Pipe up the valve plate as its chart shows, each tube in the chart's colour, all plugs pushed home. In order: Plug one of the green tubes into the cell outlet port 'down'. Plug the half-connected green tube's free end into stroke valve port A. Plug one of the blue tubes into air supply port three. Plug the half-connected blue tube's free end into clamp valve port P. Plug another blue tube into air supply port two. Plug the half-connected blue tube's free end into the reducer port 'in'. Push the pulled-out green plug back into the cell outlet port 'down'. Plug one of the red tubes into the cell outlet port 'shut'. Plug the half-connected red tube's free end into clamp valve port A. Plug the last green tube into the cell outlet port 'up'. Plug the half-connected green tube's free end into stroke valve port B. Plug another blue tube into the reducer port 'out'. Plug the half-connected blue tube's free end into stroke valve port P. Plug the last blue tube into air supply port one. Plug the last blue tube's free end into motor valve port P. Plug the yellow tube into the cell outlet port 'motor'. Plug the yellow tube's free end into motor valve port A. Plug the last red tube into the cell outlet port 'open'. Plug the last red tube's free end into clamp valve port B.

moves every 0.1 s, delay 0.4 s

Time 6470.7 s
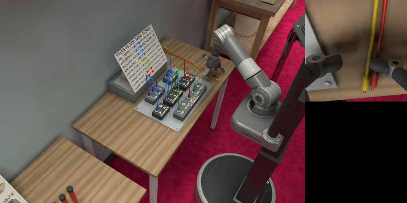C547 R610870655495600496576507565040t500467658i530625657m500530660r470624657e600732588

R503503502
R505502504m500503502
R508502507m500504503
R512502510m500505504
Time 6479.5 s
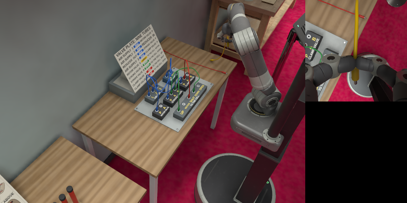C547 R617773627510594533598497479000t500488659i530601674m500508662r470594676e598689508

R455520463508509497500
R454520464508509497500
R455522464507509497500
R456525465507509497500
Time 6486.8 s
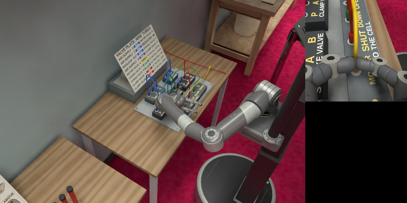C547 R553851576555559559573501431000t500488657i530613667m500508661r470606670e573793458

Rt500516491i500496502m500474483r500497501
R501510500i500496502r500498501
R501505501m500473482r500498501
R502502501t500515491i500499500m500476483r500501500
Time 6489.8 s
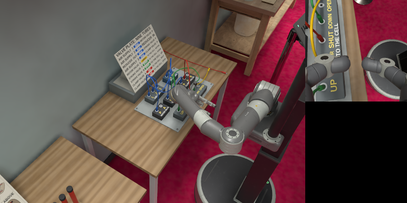C547 R568827556547573550573500432016t500479658i530625657m500519660r470625657e589768438

R507500510497493502500
R513500520494486505500
R519500527492481506500
R521500530490477507500
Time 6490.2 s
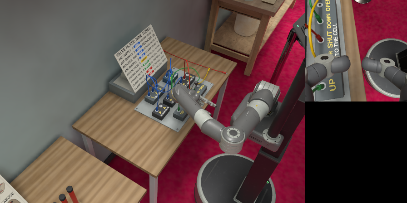C547 R568827555547573550572500431016t500479658i530625657m500519660r470625657e589768438

R519500529490476506500
R518499527491478504500
R517499524491480503500
R515500522492481503500
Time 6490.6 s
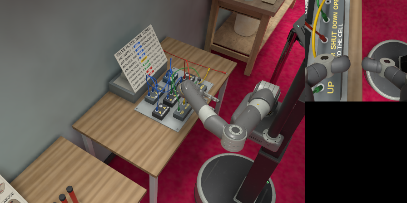C547 R574827564531581551586499449016t500479658i530625657m500519660r470625657e589754440

R514500522493481502500
R514500522493481501500
R514500522492480500500
R514500522491480500500
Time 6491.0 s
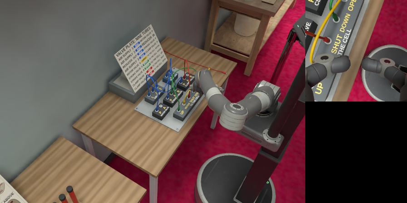C547 R581828576510589544598499480016t500479658i530625657m500519660r470625657e585727456

R513500524492479499500e510462569
R513500525492477498500e500482558
R512500525492476497500e496493552
R511500526492476497500e500493552
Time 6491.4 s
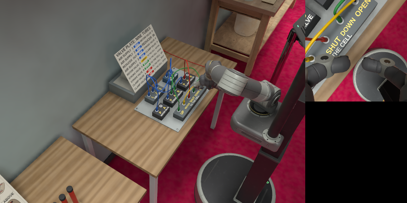C547 R586828585497594534599500510016t500479658i530625657m500519660r470625657e587702486

R512500527493475496500
R512500528494474495500
R510500529494473495500
R509500530495472494500
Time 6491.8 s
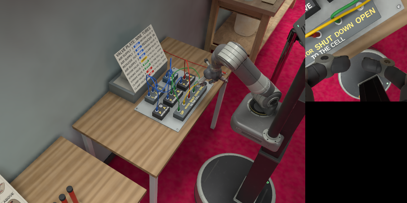C547 R592828596491598519589500545016t500479658i530625657m500519660r470625657e587696511

R509500530496472494500
R508500530497473494500
R507500530498473494500
R506500530498472495500
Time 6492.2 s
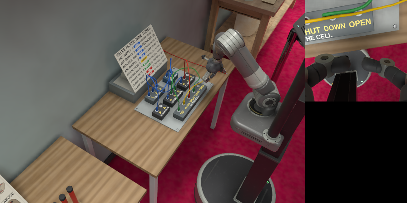C547 R597828608493600506564500577016t500479658i530625657m500519660r470625657e589697531

R506500531499471495500e500510524
R505500532500472495500
R504500531501472496500
R504499532501471497500
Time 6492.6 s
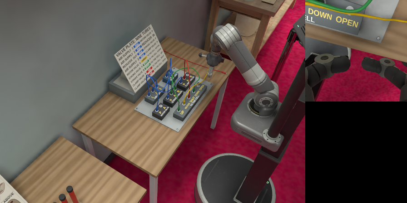C547 R600829621501600500525500597016t500479658i530625657m500519660r470625657e590701545

R505500533501471497500
R505501534502472497500
R504501535502472498500
R505502536502471499500
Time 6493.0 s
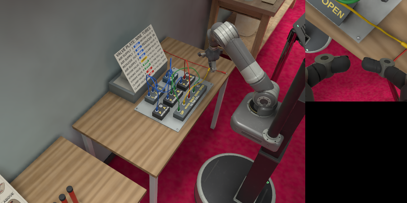C547 R603829635508600501480501598016t500479658i530625657m500519660r470625657e592704555

R506505538502471500500e513509525
R505509539502472500500
R504515535501473500500
R504523528501477500500
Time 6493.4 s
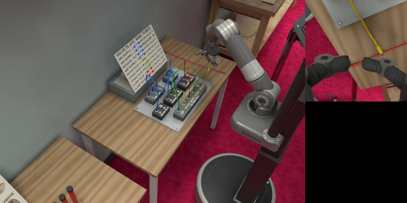C547 R605829651510599506440501580016t500479658i530625657m500519660r470625657e597707565

R503527519501484501500
R501525508501492501500
R500519501
R500509499
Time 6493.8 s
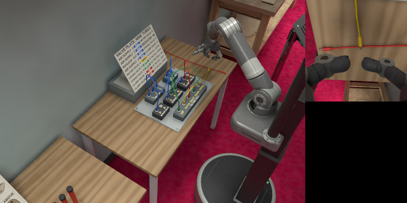C547 R607834667507599511412501547016t500479658i530625657m500519660r470625657e603714578

hold
hold
hold
R500514499504501500500
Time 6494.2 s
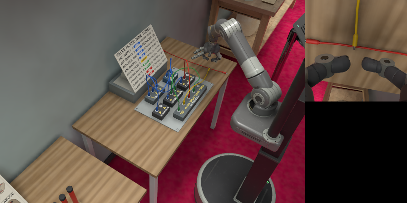C547 R608844670505599512407501537016t500479658i530625657m500519660r470625657e604718582

R500528499509502499500
R500538498513503499500
R500541497516503499500
R501540497514503498500
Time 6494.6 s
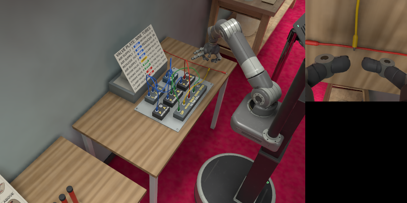C547 R608845671505599513407500538016t500479658i530625657m500519660r470625657e603718582

R500534498510502499500
R500526499
R501518499
R501509500
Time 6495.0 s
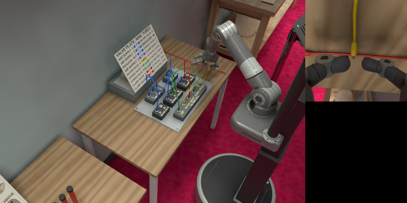C547 R608861670508595531409494541016t500479658i530625657m500519660r470625657e598724582

hold
R499503499500500500500t500503501m500495500
hold
Rm500495500
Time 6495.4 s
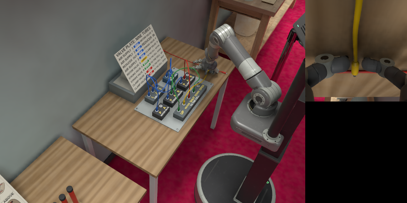C547 R608871670509592537409492542016t500480657i530625657m500519660r470625657e598729585

Rt500503501m500495500
Rt500503501m500495500
Rt500503501m500495500
Rt500503501m500495500
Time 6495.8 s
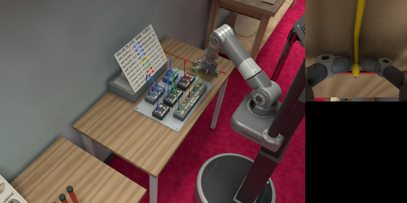C547 R608871670509592537409492542010t500482657i530625657m500515660r470625657e597729585

Rt500499501m500495500
Rm500494499
Rm500494499
Rt500506497i500497502m500490493r500497503
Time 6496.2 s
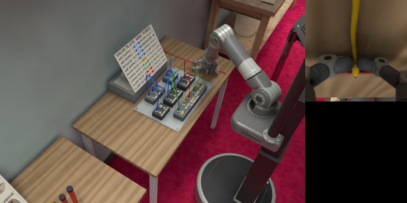C547 R608871670509592537409492542003t500484657i530625657m500510660r470625657e597729585

R500503499t500513493i500494505m500480486r500493506
Rt500519489i500493506m500473478
Ri500492506m500474479r500492506
Ri500492506m500473479r500492506
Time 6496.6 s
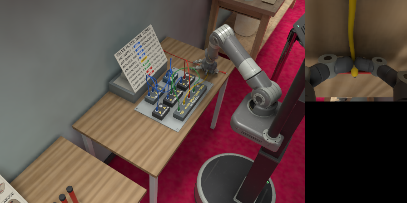C547 R608871670509592537409492541000t500483657i530625657m500507661r470625657e597729585

Ri500492506r500492506
Rt500517490i500492506r500492505
Rm500472478r500492505
Ri500492506r500492505
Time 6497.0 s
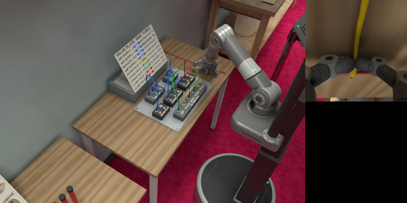C547 R608871670509592537409492541000t500486656i530619662m500507661r470617663e598728585

Rr500492505
Rt500517490r500492505
R501495499i500492506r500494503
R501481499
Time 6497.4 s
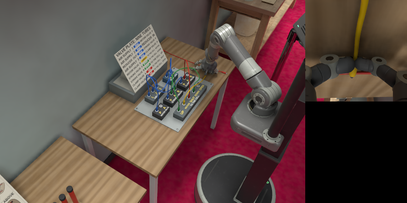C547 R608871670508592538409491542000t500486657i530617663m500507661r470607670e599728585

R499463497500499498500i500492505m500471477
R495449494500496499500t500516490i500494504m500473479r500498501e497467473
R493442491499491499500t500517489i500495503m500470477r500497501
R492441490499487499500i500495503
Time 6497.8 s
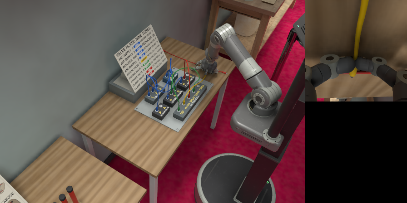C547 R608869670508592537409491542000t500487657i530612667m500507662r470598675e599726583

R491441488499485499500i500497501
R491441487498484499500t500518489i500498501
R490441487498483499500i500497501
R490442487497482499500i500496502m500470476e527469472
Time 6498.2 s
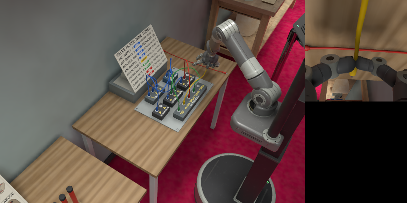C547 R605846667505592538406492532000t500487657i530605672m500507662r470596676e602708571

R489441487496481499500e527474474
R488441487496480499500i500496502e526478476
R485443484495479499500e523481478
R481448478494479498500
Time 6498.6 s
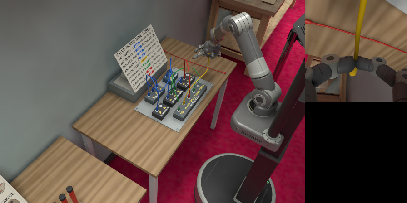C547 R601820662497593537400494507000t500487658i530601674m500507662r470594676e614692558

R475454473494479497500i500498500
R469462466493478497500
R465472462492478496500t500518488i500499500m500469475
R461481459492477495500
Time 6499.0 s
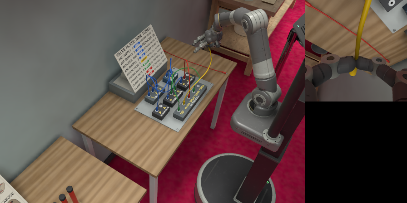C547 R595795654488595529403495476000t500487658i530597676m500507662r470594676e624683548

R459490456492477493500
R458495454492478492500t500519487
R457497454492478491500
R457498455492478490500
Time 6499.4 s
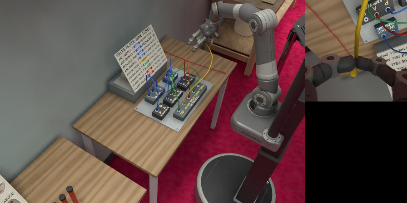C547 R581780639485598515416496446000t500487659i530595676m500507662r470594676e626680541

R457498455492478488500
R457498454493478487500
R457499453494478486500e462517500
R457500453494479485500e458521498
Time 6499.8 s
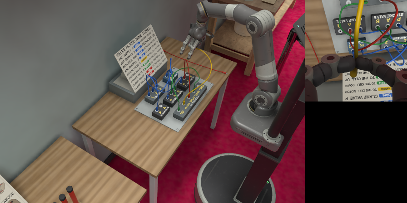C547 R563778619495600501439498421000t500487659i530595676m500507662r470594676e620682541

R457503454496480484500
R457508454497480484500m500470476
R460519457498481484500
R466534462500482483500
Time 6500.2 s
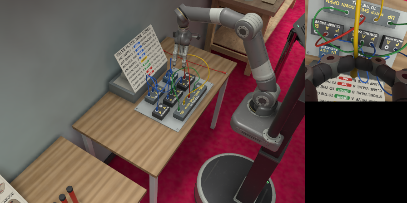C547 R544777599516598493468499405000t500487659i530595676m500506662r470594676e604689541

R475548472501482483500t500520486
R485557483501483483500
R494561492502485485500
R498562497504486487500
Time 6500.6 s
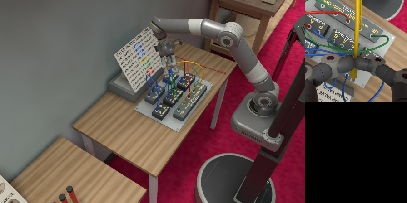C547 R527782580541591498497500400000t500487659i530595676m500506662r470594676e583704538

R501561499503490491500
R503561501
R504556502500499500500
R505549502
